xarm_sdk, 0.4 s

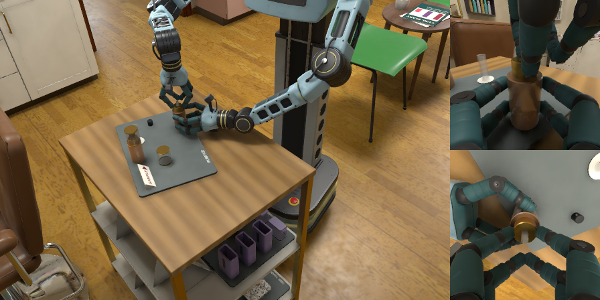R 469 -161 880, -7 -4 -100, 51 -86 0, 22, tips 18 -19 130, 19 19 131, -19 5 126, -19 -5 126. L 483 -147 829, 35 -93 -9, -94 -35 0, 35, tips 19 25 131, 19 -26 131, -19 -26 131, -19 25 131. Base. Camera 1267 643 1647, -59 -46 -66, -58 81 -5
right.set_servo_cartesian([468.7, -160.9, 880.5, -179.9, 4.5, 31.0])
right.set_gripper_position(168)
right.move_thumb(18.3, -19.0, 130.2)
right.move_index(18.6, 19.3, 130.7)
right.move_middle(-18.6, 4.9, 125.8)
right.move_ring(-18.6, -5.2, 125.6)
left.set_servo_cartesian([483.0, -147.4, 829.2, 179.6, -85.0, -69.0])
left.set_gripper_position(264)
left.move_thumb(18.7, 25.1, 130.9)
left.move_index(18.6, -25.7, 130.9)
left.move_middle(-18.6, -25.6, 130.7)
left.move_ring(-18.6, 25.2, 131.0)
base.move(0.0, 0.0, 0.0)

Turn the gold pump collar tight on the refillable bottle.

right.set_servo_cartesian([468.3, -159.4, 880.8, -179.9, 4.6, 26.6])
right.set_gripper_position(57)
right.move_thumb(18.7, 6.6, 118.2)
right.move_index(18.6, -18.7, 108.6)
right.move_middle(-18.6, -15.4, 112.9)
right.move_ring(-18.6, 15.0, 112.8)
left.set_servo_cartesian([483.4, -147.2, 829.4, 179.2, -84.9, -68.7])
left.set_gripper_position(149)
left.move_thumb(18.6, 4.6, 124.4)
left.move_index(18.6, 7.1, 116.3)
left.move_middle(-18.6, 6.5, 117.6)
left.move_ring(-18.6, -6.2, 117.4)
